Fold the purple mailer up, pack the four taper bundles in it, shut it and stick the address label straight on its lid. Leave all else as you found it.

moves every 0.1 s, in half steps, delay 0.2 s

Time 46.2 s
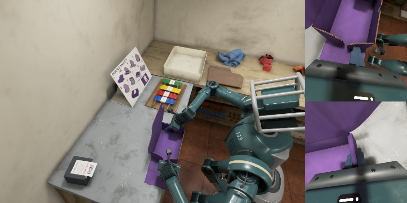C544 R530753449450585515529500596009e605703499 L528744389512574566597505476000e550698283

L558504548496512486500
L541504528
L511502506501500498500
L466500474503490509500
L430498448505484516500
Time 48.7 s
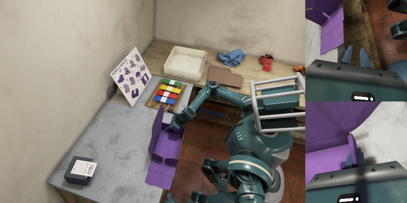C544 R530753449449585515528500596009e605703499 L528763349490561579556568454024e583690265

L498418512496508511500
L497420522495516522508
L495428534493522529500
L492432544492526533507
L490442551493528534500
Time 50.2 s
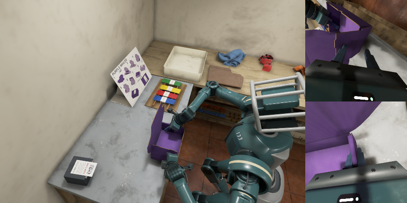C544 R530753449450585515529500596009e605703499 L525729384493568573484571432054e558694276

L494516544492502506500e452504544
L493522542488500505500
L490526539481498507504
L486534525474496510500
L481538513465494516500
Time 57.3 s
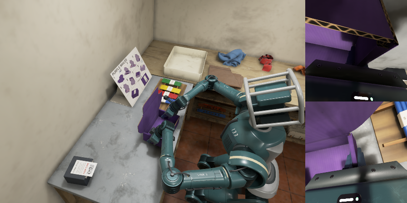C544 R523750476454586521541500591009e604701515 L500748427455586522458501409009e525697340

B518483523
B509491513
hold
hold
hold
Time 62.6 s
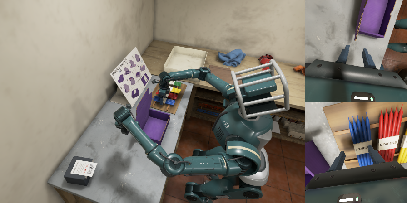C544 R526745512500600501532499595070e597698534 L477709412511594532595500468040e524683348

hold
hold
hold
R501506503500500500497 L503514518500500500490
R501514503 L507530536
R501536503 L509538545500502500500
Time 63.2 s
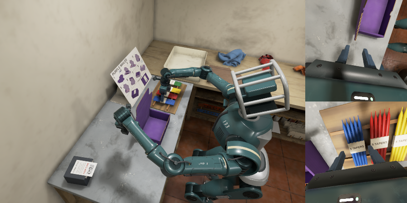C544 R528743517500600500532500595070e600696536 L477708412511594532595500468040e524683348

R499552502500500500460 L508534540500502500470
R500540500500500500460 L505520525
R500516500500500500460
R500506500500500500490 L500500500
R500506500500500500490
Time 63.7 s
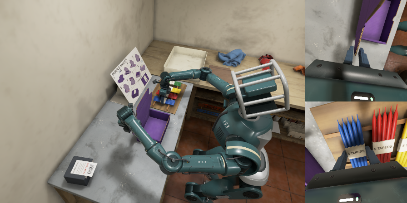C544 R528751517500600500532500595055e601699536 L479716421512594532594499467013e524686353

R500506500500500500490
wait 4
R500476500
R503444497500506500500
R514422483499530502500
R527424469500556500500
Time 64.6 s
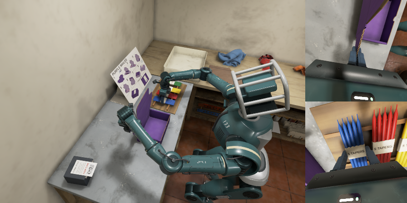C544 R528750517500600500532500595054e601699536 L479716421511594532594500467002e524686352

R530442457500574500500e509472505 Le500502500
R527460450498580499500 Le500494500
R514476437498582499500
R499482424498582499500
R482486404498582499500
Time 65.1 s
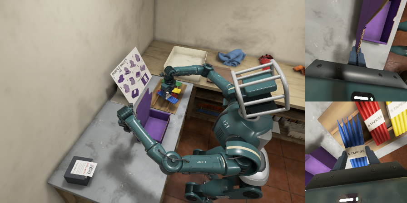C544 R534733509500600500573500568054e602692537 L479716421511594532594500467002e524686352

R471488394500580500500
R456492383500578500500
R444498379500572500500
R436500377499560502500
R434504378499548502500
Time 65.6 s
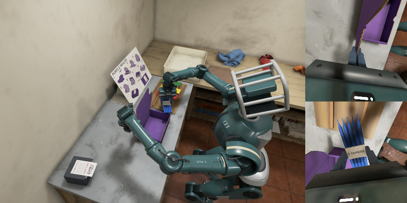C544 R529730484500600500600500502054e588690528 L479716421511594532594500467002e524685352

R439510390499528502500
R446520407499512502500
R462544435499504502500
R477568461
R488586484
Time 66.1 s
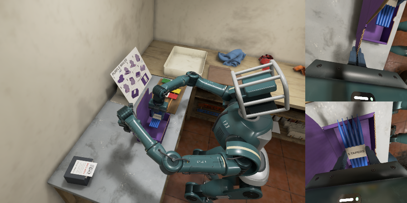C544 R513732454500600500594500467054e568689504 L479716421511594532594500467002e524685352

R496588494
R498574499
R499554502500500500516
R499526502
R499510502
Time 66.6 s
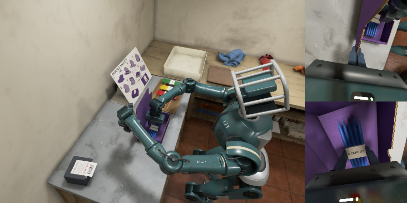C544 R510752449500600500594500467054e566699499 L479716421511594532594500467002e524685352

R500502500
hold
hold
hold
R500452500
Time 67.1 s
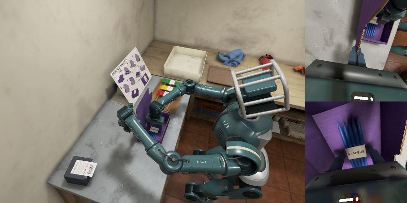C544 R510755449500600500594500467070e566700499 L479716421511594532594500467002e524685352

R503408505500498500500
R514386523
R528400549
R543432581498506499500
R557462604498516499500
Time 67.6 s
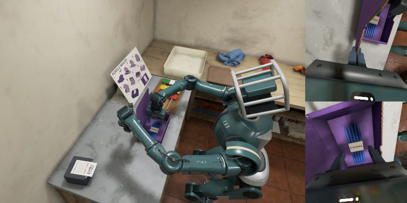C544 R512737452500600500595501467070e567693501 L479716421511594532594500467002e524685352

R560484620500538500500
R559494624501556498500
R552500626501570498500e586500580
R542504625501574498500e584498567
R529508619500578500500
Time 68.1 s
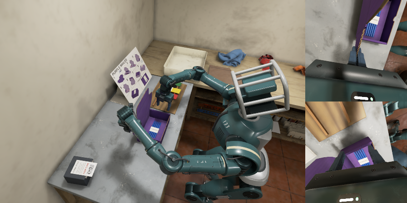C544 R526729481499600500580500441070e583690523 L479716421511594532594500467002e524685352

R518512609498578499500
R511514604499578497500
R509516604501578498500
R509520604503578499500
R511524602500574500500
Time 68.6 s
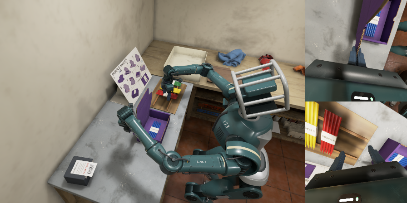C544 R532732510500600499522499403070e600691536 L479716421511594532594500467002e524685352

R514532593500564500500
R513538578502552501500
R509528545502532501500
R503512518
hold
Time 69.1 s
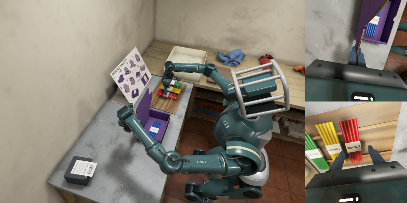C544 R535740534500600500465500406070e609694540 L479716421511594532594500467002e524685352

hold
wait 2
R501498498
hold
hold
R498500499
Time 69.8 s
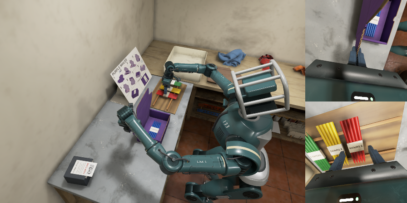C544 R535740534500600500464500407070e610694540 L479716421511594532594500467002e524685352

hold
hold
R500516500500500500496
R500534500
R500552500
R498556499500498500460
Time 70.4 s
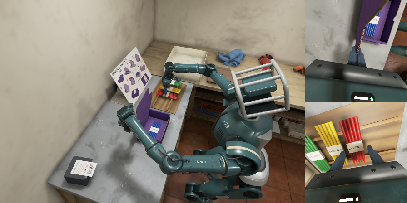C544 R535742534500600500464500407066e609694540 L479716421511594532595500467002e524685352

R499540502500498500460
R500520500500500500460
R499520497498500499460
R500522500496500499460
R503522505498500499467
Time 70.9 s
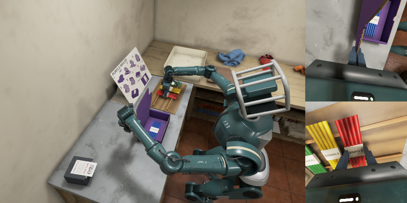C544 R534749534500600501464501407036e609697540 L479716421511594532594500467002e524685352

hold
hold
hold
hold
R502504501
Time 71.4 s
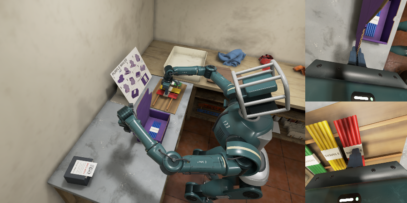C544 R534749534499600500464500407000e610697540 L479716421511594532595500467002e524685352

R502486501500500500540
R502476501500500500540
R502472501500500500540
R499484502500500500540
R500492500500500500540
R500498500500500500540
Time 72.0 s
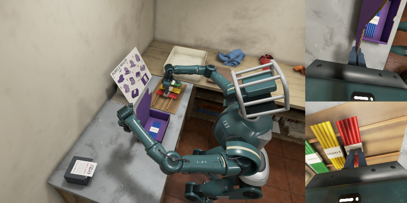C544 R535745534500600500464500407016e610696540 L479716421511594532594500467002e524685352

R500498500500500500536
hold
hold
hold
R499504502500500500495
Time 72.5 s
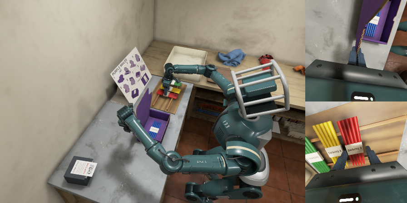C544 R535744535500600500464500407061e610696540 L479716421511594532594500467002e524685352

R501508504
R501518504500502500500
R501524503
R500526500
R500524500
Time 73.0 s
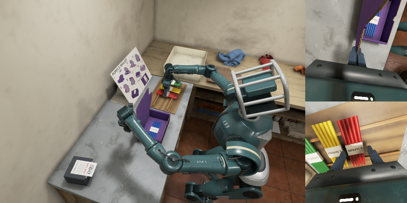C544 R535746535500600500464500407065e610696540 L479716421511594532594500467002e524685352

R500518500
R500512500
hold
hold
R500502500500500500460
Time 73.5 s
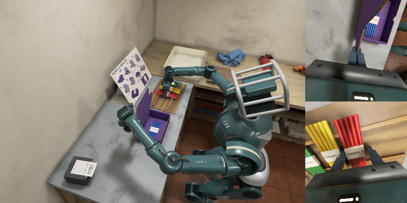C544 R535751535500600500463500407065e610698540 L479716421511594532594500467002e524685352

R500502500500500500460
R500502500500500500460
R500500500500500500490
R500500500500500500490
R500500500500500500490
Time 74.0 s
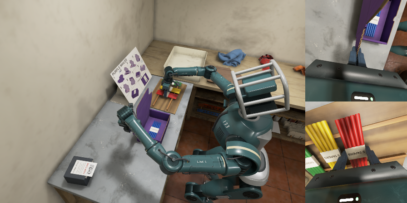C544 R535751535500600500463500407054e610698540 L479716421511594532594500467002e524685352

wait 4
R500472500
R500442494500494500500e496472501
R496424461500472500500
R493432424500448500500
R488448400500430500500
R489464391500424500500
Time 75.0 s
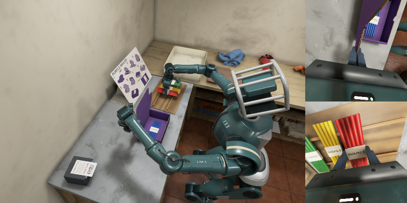C544 R535742532500600500471500404054e609694540 L479716421511594532594500467002e524685352

R488474387500420500500
R487478389501422498500
R489482391501422498500
R487486391498422499500
R476490390498424499500
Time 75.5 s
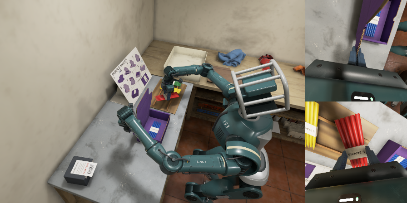C544 R532732504500600501537501407054e599691535 L479716421511594532594500467002e524685352

R462494383500428500500
R448498380500436500500
R440500380500446500500
R439504388499464502500
R443510396499480502500
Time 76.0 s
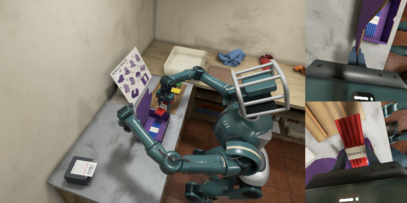C544 R524730474500600500587500451054e581689521 L479716421511594532594500467002e524685352

R453528416499492502500
R466550441
R480572471
R491582489
R498574499
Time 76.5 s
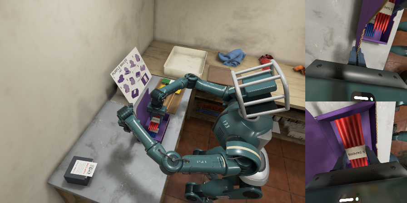C544 R511735450500600500595500468054e566691500 L479716421511594532595500467002e524685352

R500556500
R500534500500500500500
R499518502500500500516
hold
hold
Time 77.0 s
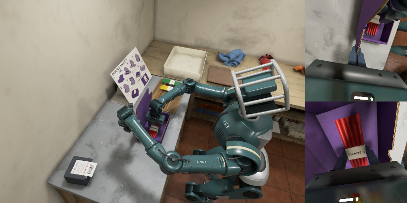C544 R510752448500600500595500467054e566699499 L479716421511594532594500467002e524685352

R500500500
hold
hold
R501452503
R504406508
R519390538
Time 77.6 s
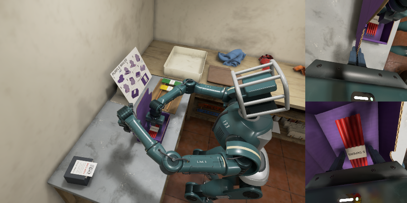C544 R510752449500600500595500467070e566699499 L479716421511594532594500467002e524685352

R539412574
R554442606500514500500
R562474621501532498500e573488599
R564494630499552497500
R560498633499564497500
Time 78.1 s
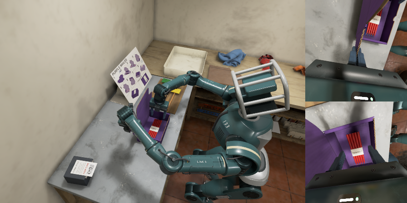C544 R517731462499600500593501464070e573689511 L479716421511594532595500467002e524685352

R554502635501568498500
R546504639501568498500
R538508638500566500500
R531510638500566500500
R528514641500568500500
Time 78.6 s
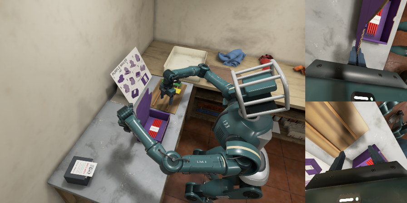C544 R531730497500600500562500421070e596690533 L479716421511594532595500467002e524685352

R525516640501570498500
R523518631501574498500
R524524623500576500500
R522534608500574500500
R519540586502566501500e520506504
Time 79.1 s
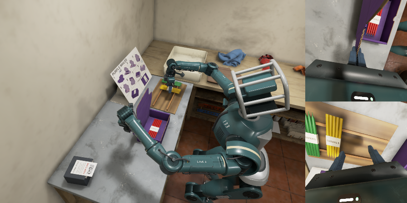C544 R538733533500600500503500400070e612692541 L479716421511594532594500467002e524685352

R509530549502540501500e514500502
R503510516502514501500e504496501
hold
hold
R503522503500496500500
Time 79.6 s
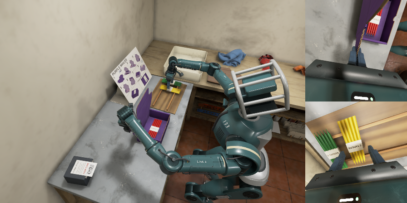C544 R542740551500600500458500409070e617693542 L479716421511594532595500467002e524685352

R504544508500494500500
R504552506
R501542503500498500500
R500528500
R500516500
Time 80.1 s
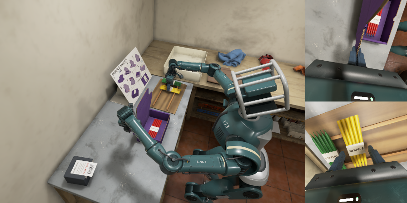C544 R543747552500600500461500408070e617696543 L478716421511594532594500467002e524685352

hold
R500502500
hold
R500500500500500500460
R500500500500500500460
R500500500500500500460
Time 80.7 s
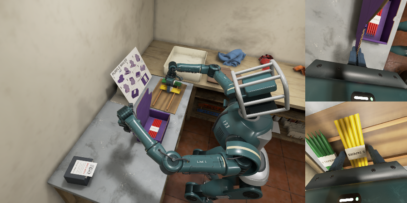C544 R543751552500600500461500408070e618697543 L479716421511594532595500467002e524685352

R500500500500500500460
R500500500500500500490
R500500500500500500490
R500500500500500500490
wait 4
R500470500
R499440491500496500500
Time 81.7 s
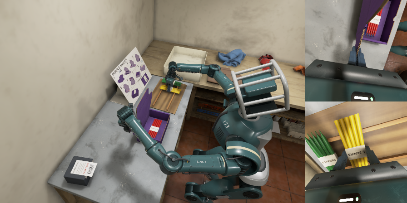C544 R543751552500600500461500408054e618697543 L479716421511594532595500467002e524685352

R491426455500474500500
R481434414500450500500
R474450385500434500500
R472466369500428500500
R472478365500428500500
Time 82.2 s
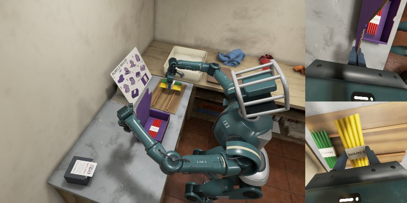C544 R541738543500600500478500402054e616693542 L479716421511594532595500467002e524685352

R472482365500426500500
R474482364501424498500
R474484364499426497500e428484462
R470488362498426499500
R462490368499430502500
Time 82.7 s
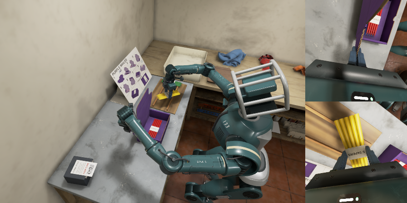C544 R534732508500600501544501410054e602691537 L479716421511594532595500467002e524685352

R451496371500434500500
R440498372500440500500
R435502376498452499500
R435504383499464502500
R444516400499482502500
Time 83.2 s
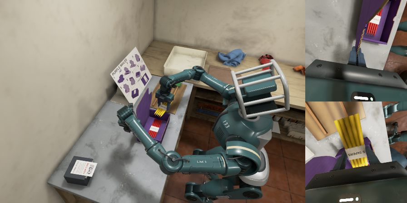C544 R523730473500600501588500453054e580689520 L479716421511594532594500467002e524685352

R455530418499494502500
R473558454
R487578481
R494576498
R497556501
